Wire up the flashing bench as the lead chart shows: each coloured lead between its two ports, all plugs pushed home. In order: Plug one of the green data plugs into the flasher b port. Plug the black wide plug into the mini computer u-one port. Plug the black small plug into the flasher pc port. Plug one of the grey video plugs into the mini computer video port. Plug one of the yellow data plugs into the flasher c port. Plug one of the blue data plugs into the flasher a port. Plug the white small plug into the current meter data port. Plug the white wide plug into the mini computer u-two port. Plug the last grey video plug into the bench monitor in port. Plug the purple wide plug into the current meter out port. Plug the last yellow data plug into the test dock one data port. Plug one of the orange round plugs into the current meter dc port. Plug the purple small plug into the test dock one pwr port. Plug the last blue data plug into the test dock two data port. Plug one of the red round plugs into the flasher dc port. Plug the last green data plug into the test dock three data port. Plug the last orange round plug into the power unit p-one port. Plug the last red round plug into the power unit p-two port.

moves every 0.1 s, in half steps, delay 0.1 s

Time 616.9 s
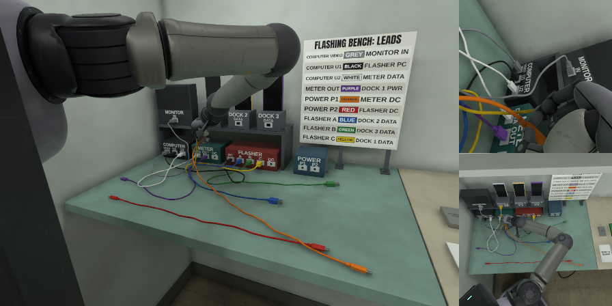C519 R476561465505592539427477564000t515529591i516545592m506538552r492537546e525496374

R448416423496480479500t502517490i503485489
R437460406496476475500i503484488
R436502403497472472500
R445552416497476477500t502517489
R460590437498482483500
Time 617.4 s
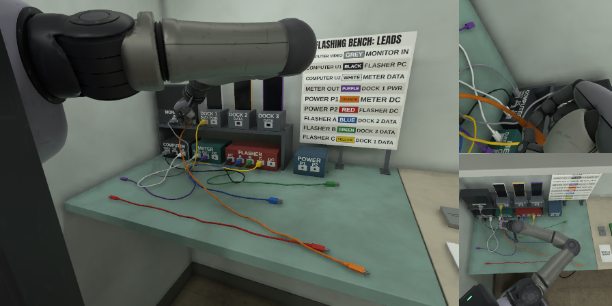C519 R467546450512592538417488554000t515529591i516545592m506538552r492537546e528496365

R472618456498488488500t502516491i503486490
R478628466500492491500t501511494i502490494
R480632470500492491500t501509495i502492495
R482628469499492494500i502491495
R484608474499492494500t501511494i501489493
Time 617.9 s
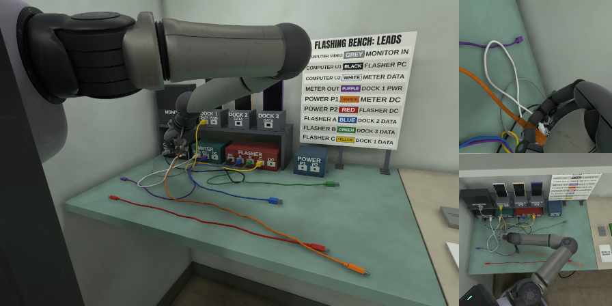C519 R462568440518590539411497546000t515529591i517545592m506538552r492537546e527497370

R487584480t501513493i499488492
R488564486501496497500t502514492i500487491e489536517
R491554491t502510495i500490494e496548500
R495550494t502508496i501491495e500558487
R500542496e499552485
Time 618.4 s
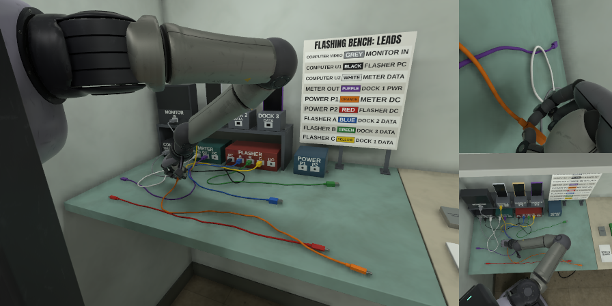C519 R459586436519590539410500543000t514529591i516545593m506538552r492537546e523503376

R501528497e500536487
hold
hold
Rt502510495i500490493
Rt503512494i500489492
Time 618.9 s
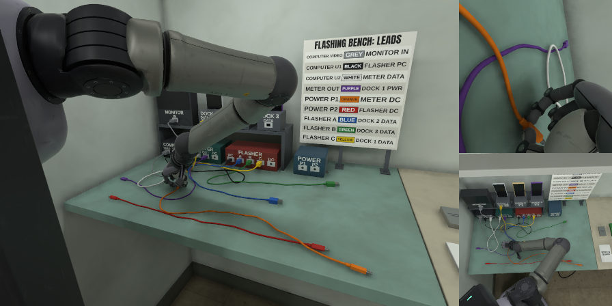C519 R459591436519590540410500543000t514529591i518545593m506538552r492537546e523510374

Rt502511495i500488492
Rt502505498i502495497
Rt501500500i501500500
Rt500498500i500502500
Rt500497500i501504500
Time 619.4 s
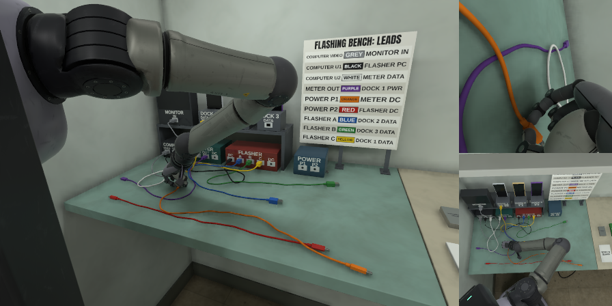C519 R459591436519590539410500543001t514529591i517546593m506538552r492537546e523510374

Rt500496500i501505500
Rt500491501i500511499m500499504r500498503
Rt500495500i498512499m500499505r500499504
Rt500498499i496510498r500499504
Ri497502499m500500505r500499505
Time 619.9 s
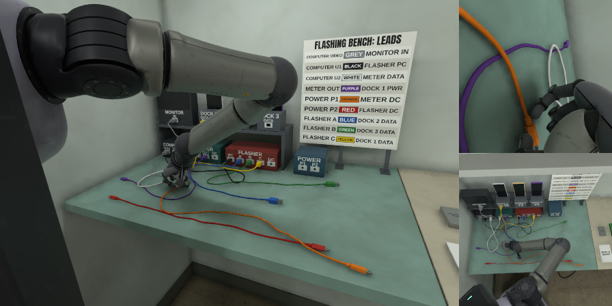C519 R459591436519590539410500543013t514521592i517556592m506537555r492535549e523510374

Rt501501499i499498500m499500505r500499504
Rt501501500i500497501r500499504
Rm500500503
hold
Rr500500501
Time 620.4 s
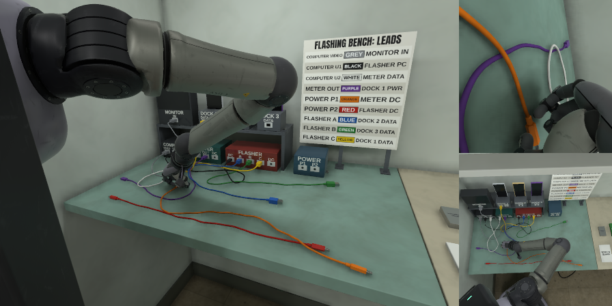C519 R459591436519590540410500543012t514522590i515557592m505537561r492534555e523510374

hold
hold
hold
hold
hold
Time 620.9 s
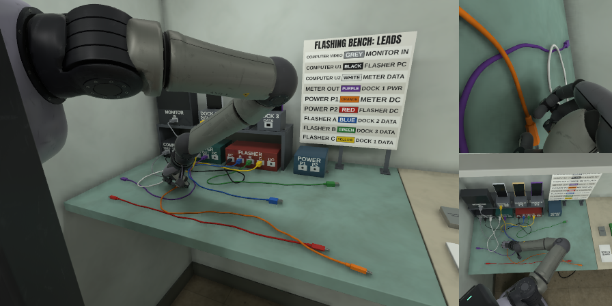C519 R459591436519590540410500543012t515523591i515557592m506537562r492534555e523510374

R497500499
hold
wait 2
R497476499
R497452499
R498418501
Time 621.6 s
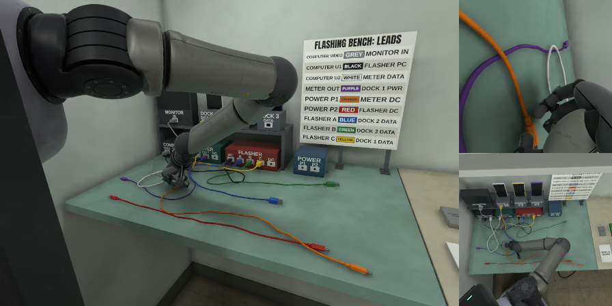C519 R459590436519590540410500543012t515523591i515557592m506537562r492534555e523510374

R499398498
R499386498
R496384497t500499500
R496398497
R496418497
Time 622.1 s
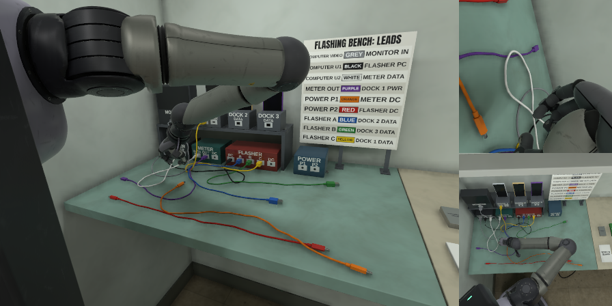C519 R459570436519590540410500543012t515522591i515557592m506537562r492534555e527502369

R497448499
hold
hold
hold
hold
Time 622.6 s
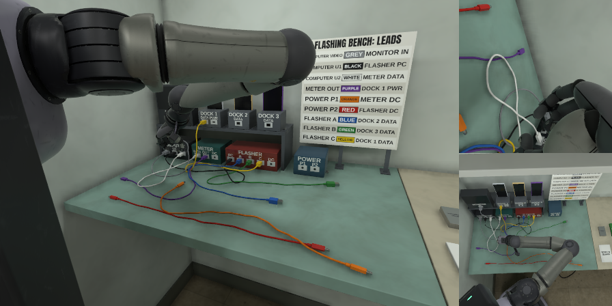C519 R459561436519590540410500543013t514522591i515557592m506537562r492534555e528500366

R497498499
R494500497498496501500
R479502491496492505500
R461504482493484508500
R437508470490476515500
R417508458485468519500
R402504447482462525500e487498540
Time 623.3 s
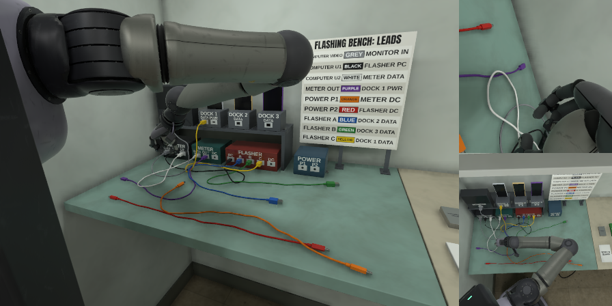C519 R452562432511592537406497534013t514522591i515557592m506537562r492534555e527500367

R393500438482458530500e482492548
R391492435481458533500e479482554
R395488433482460534500
R409486439483466532500
R426486449487476527500
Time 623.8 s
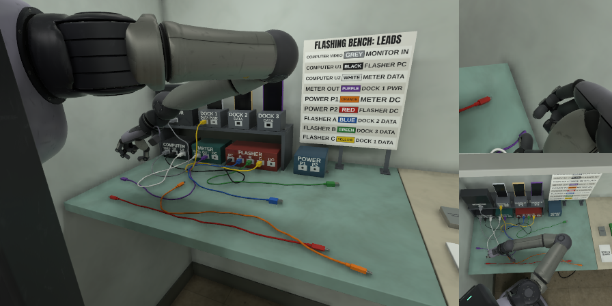C519 R431562420483595524402480508013t514522591i515557592m506537562r492534555e524499376

R448488466491486521500
R472494485496498513500
R497500508502510504500
R526508529505522493500
R555510548511530483500
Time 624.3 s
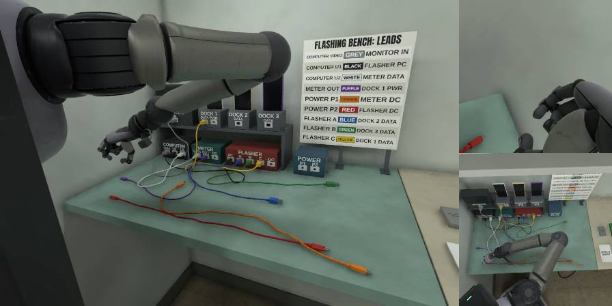C519 R424560415471594519405470505013t514522591i515557592m506537562r492534555e521499381

R579512560516538474500
R600510565519540467500
R610506564519542463500
R614498558519540463500
R609494549515536465500
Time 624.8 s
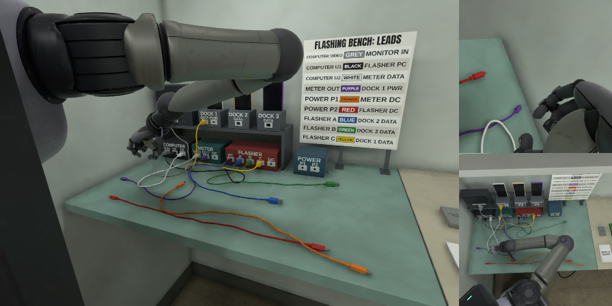C519 R442563428496594533405486526013t514522591i515557592m506537562r492534555e525499373

R594492537512530471500
R569492525509522477500e510486477
R541494514e503472494
R519496506503506492500e498460510
Re495456516
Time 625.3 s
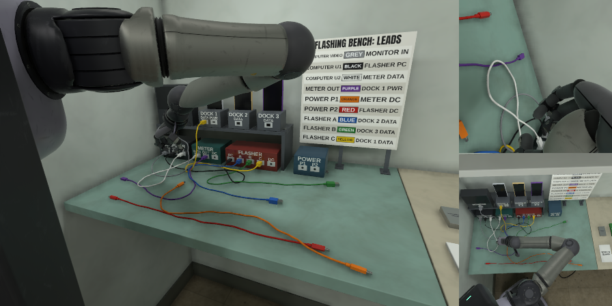C519 R458561434517590539409499542013t514522591i515557592m506537562r492534555e528497366

Re493454522
Re491450525
Re491454523
Re493466517
Re489458522
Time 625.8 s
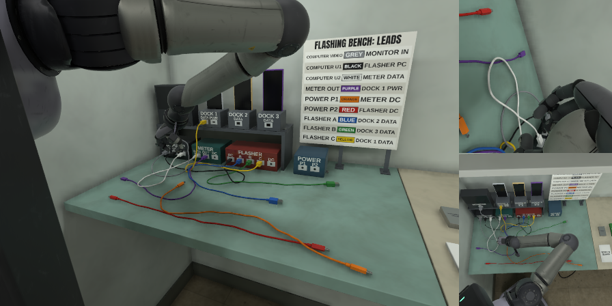C519 R458561434518590539409500542013t514522591i515557592m506537562r492534555e526488371

Re483446527
Re476440528
R500498500e473446521
Re473456509
Re476466506
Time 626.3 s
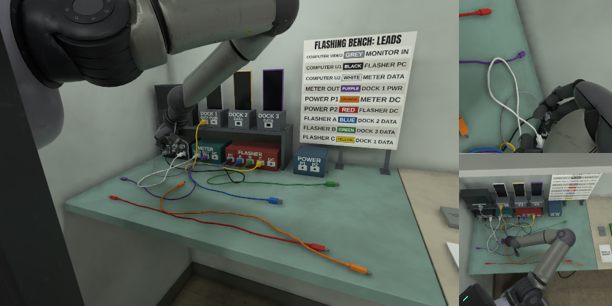C519 R458562434518590539409500542013t514522591i515557592m506537562r492534555e523478375

Re480474506
Re484478508
Re489482508
Re490486507
Re382382568
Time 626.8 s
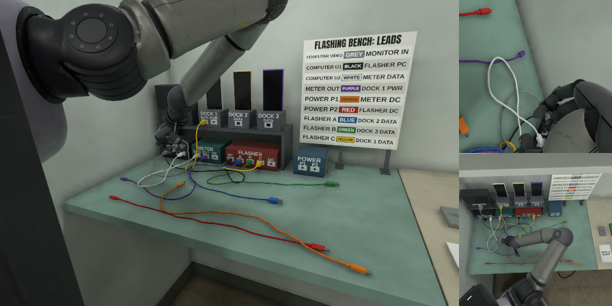C519 R458561434518590539409500542013t514522591i515557592m506537562r492534555e519473377

Re385388565
Re387390564
Re388392563
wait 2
R497520499
R497544499e520562503
R498568501e527594504
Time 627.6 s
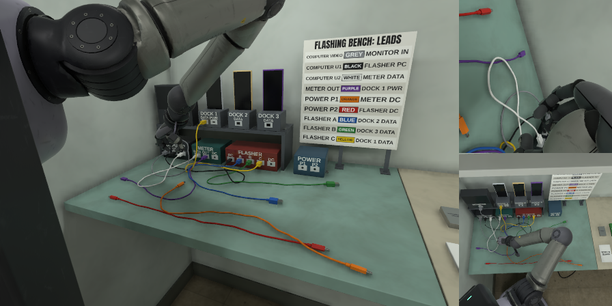C519 R458562434518590539409500542013t514522591i515557592m506537562r492534555e518472377

R498582501e529612499
R500582500e525614491
R500574500502502499500
R504552498
R504530498
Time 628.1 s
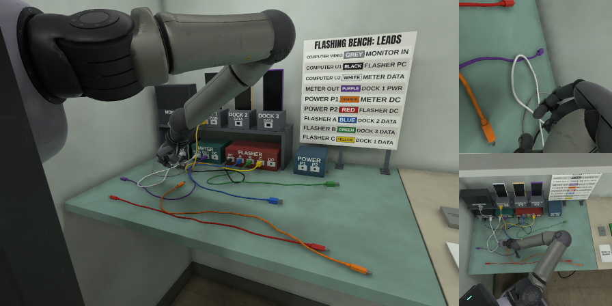C519 R458577435518590539409500542013t514522591i515557592m506537562r492534555e523492378

hold
hold
R497500499
hold
hold
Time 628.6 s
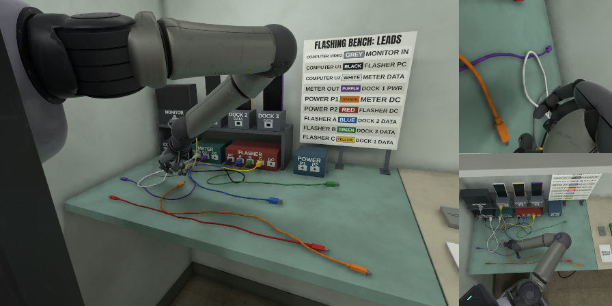C519 R459580435519590539410500543013t514522591i515557592m506537562r492534555e523496377

hold
R497512504500506500500t500501500i500499500
R500524509500510500500e502548487
R499534512500512500500e503572480
R501538511500512500500e502572478
R503540510500512500500e498572479
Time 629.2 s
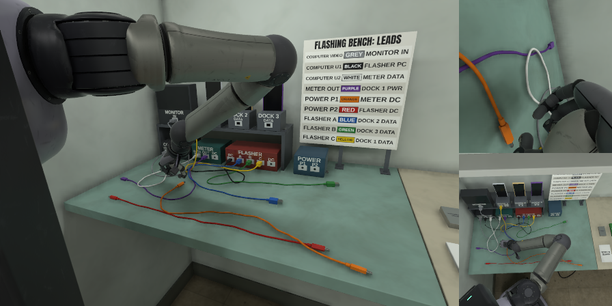C519 R458583436520590539411500546011t515523591i515556592m506537562r492534555e523502376

R504540507e497566477
R502538504502506499500e497558477
R503530501e496546479
hold
hold
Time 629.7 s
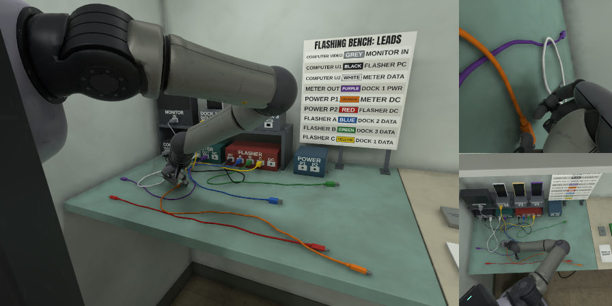C519 R459591437522590538414500551011t515523591i515556592m506537562r492534555e523515372

hold
hold
hold
Rt500504500i500495500
hold
Rt500504500
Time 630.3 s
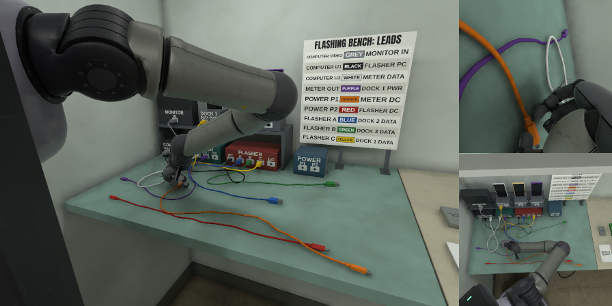C519 R459592437522590538414500551010t515523591i515555591m506537562r492534555e523516371

Ri500495500
Rt500502500
Rt500498500i500495500
Rt500497500i501495500
hold
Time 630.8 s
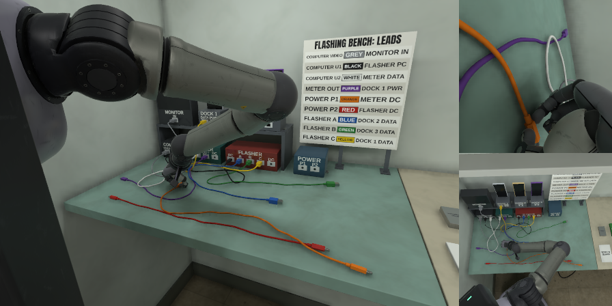C519 R459592437522590538414500551003t514527591i515549591m506537562r492534555e523516371

Rt500498500i500496500
R499502498498500501500t500502500i500499500
Rt501506498i501497498m500500499r500500499
Rt501508497i501496497m500500497r500500497
R497500499500500500500t500504499i500498499
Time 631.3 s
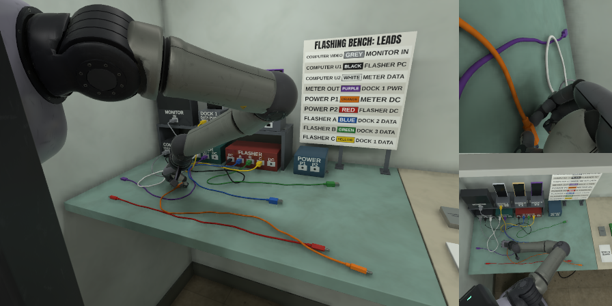C519 R459592437522590538414500551003t514525590i516545591m506537562r492534555e523516371

R497494499t500505499i500496499m500500497
R497488499i501495498m500500497r500500498
R497480499t501506498i501494497r500500498
R497474499t501505498i501495497m500500497r500500498
R499470498t501504499i501495498r500500498
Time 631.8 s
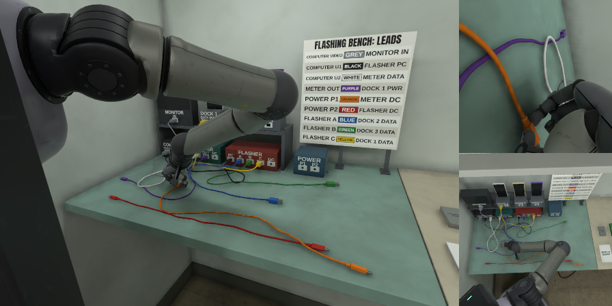C519 R459591437522590538414500551002t514527591i516545592m506537557r492534552e523515371

R499472498m500500498
R497476499r500501498
R497482499
hold
hold
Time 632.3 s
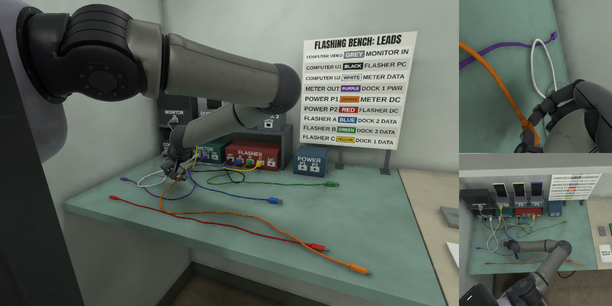C519 R459586437522590538414500551002t515527591i517545592m506537555r492535549e524513371

hold
hold
hold
hold
R494480489501500502500t501507497i501494496
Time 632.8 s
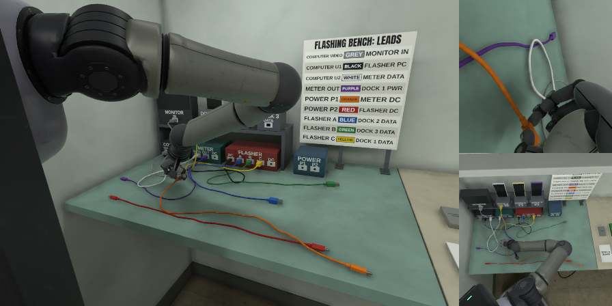C519 R459585437522590538414500551002t515527591i517545592m506537555r492535549e524512371

R490460476502498504500t501508496i501493495m500501499r500501499
R486432460504496507500t501509496i501492495m500501498
R486416451507494510500
R495422460512492519500i499492495
R510442481513490525500
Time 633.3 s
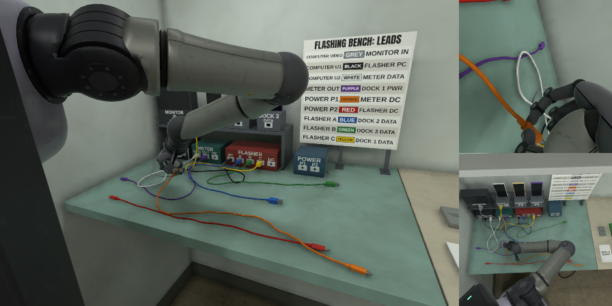C519 R457577432519590540413496550001t514528590i518544592m506538553r492536548e527507367

R531476524512490523500t502510496i501490494r500500499
R546502566509490518500t502509496i501491494
R552518590506494511500t502508497
R550520596504496507500
R544518588503498505500t501511495i502490493e490518537
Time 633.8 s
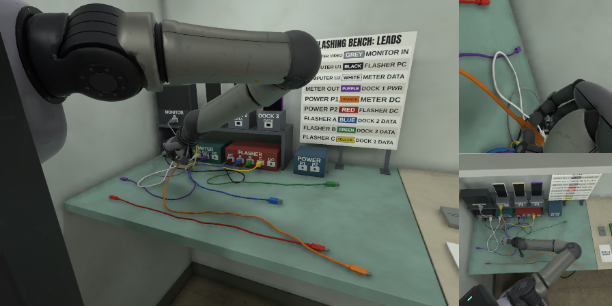C519 R463571437504588547412481544001t515527591i516544592m506538553r492536547e529501362

R537512575t501513494i502488492e487510540
R532510565t501509496i501492494
R530510557503500501500t501508496i502492495
R529512555
R533516566502498504500
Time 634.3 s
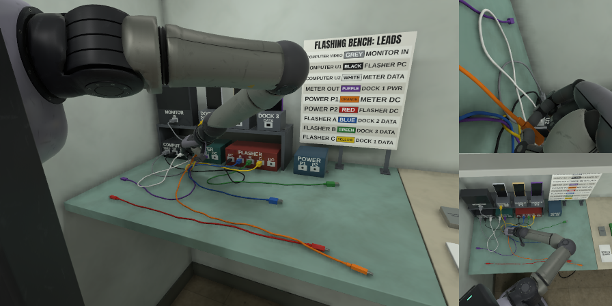C519 R470575453501588548412478543001t515527591i516544592m506538553r492536547e526504369

R539520579
R536522578503498505500
R530522566t501510495i502490493
R517514541t501513494i502489493
Rt501514493i502488492
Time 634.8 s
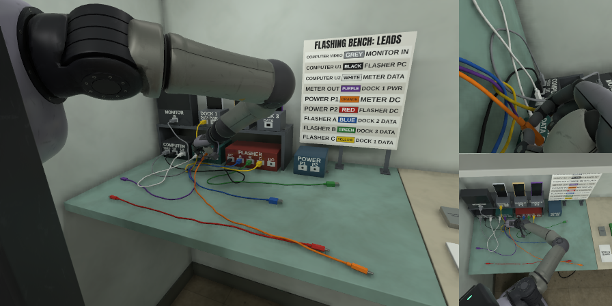C519 R478579467499588548412476542001t515527591i516544592m506538553r492536547e522512376

R501500506t501516492i502487491
Rt501511494i502490493m500500499
Rt501509496i501492495
hold
hold
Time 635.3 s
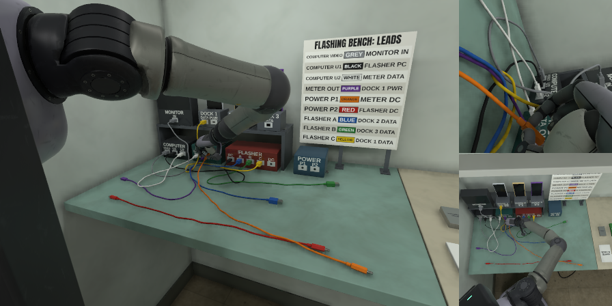C519 R479580470499587549412476542001t515528591i516544592m506538552r492536547e521514377

R501506502496492502500
R503514505493484504500
R506524511489474508500
R506532512487468509500
R507532514485464510500
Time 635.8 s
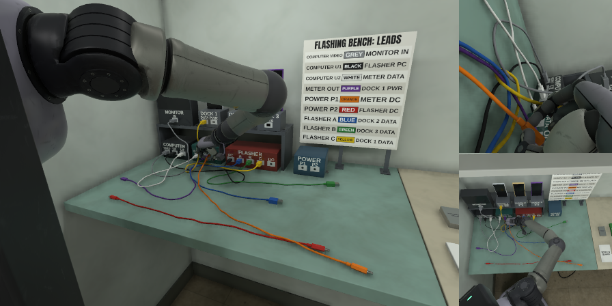C519 R479582470494589546410475536001t515528591i516544592m506538552r492536547e519516379

R507532517485466510500t501511495i502490494
R510522524490474507500t501513493i502489492
R511512530494484505500t502514492i503487491
R510504524t502516492i503486490
Rt501511494i502489493
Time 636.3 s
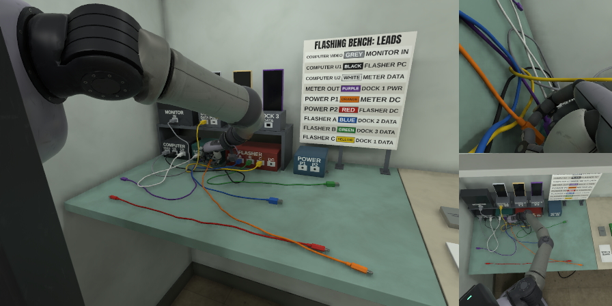C519 R481588474480591535406472519000t515528591i516544592m506538552r492536547e507524390

Rt501509496i502491495
hold
Ri502491494
hold
hold
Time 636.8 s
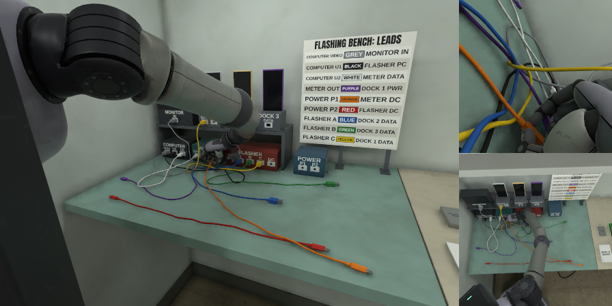C519 R482588476479592534406472519001t515528591i516545593m506538552r492536547e504524393

hold
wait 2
R499498503499506498500
R501496506500510500500
R502496508
R503496510
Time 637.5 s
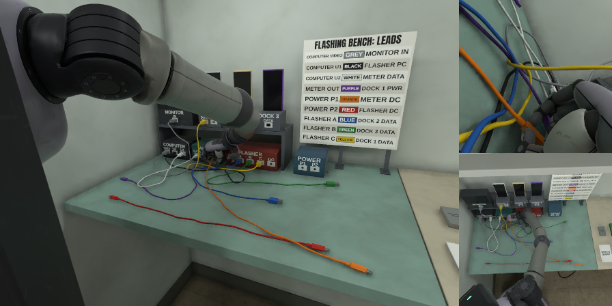C519 R482588477480592535406472521001t515528591i516544593m506538552r492536547e504524392

R502498508
R502496508
R501494506
R500490504t500511494i502490493
R500486504t500513493i502489492
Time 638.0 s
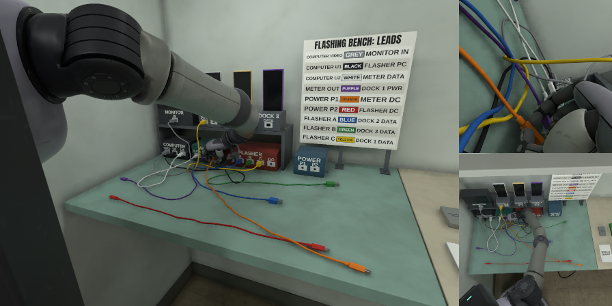C519 R482588478481592535407472523001t515528591i516544592m506538552r492536547e503524393

R502484504t500515492i502487491
R500484504t500516491i503486491
R500486504t500518489i503485489
R500488504i503484489
hold
